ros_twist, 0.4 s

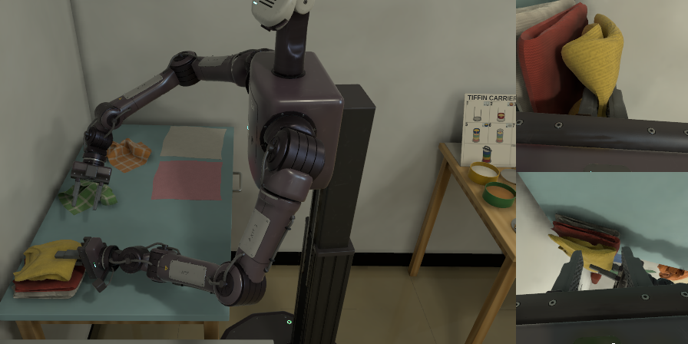R 612 -130 970, 19 72 -67, -96 -2 -29, 48. L 645 56 940, 96 -26 -14, 14 -2 99, 9. Base. Camera 278 1016 1868, -13 -81 -57, -99 13 4

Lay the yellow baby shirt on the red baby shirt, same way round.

right_twist: {linear: {x: 0.000, y: 0.000, z: 0.000}, angular: {x: 0.00, y: 0.00, z: 0.00}}
right_gripper: {position: 0.048}
left_twist: {linear: {x: -0.021, y: 0.002, z: -0.031}, angular: {x: 0.01, y: 0.07, z: 0.00}}
left_gripper: {position: 0.004}
cmd_vel: {linear: {x: 0.000, y: 0.000}, angular: {z: 0.000}}
